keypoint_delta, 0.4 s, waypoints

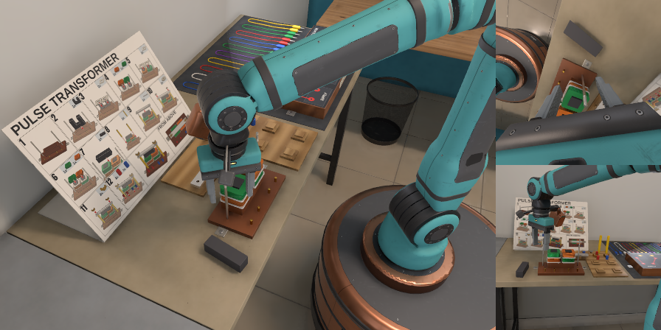R -37 615 539, 0 100 1, -97 0 -23, 64. Camera 726, 0 70 71, 100 0 0

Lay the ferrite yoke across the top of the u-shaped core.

R488539432470501546530501452
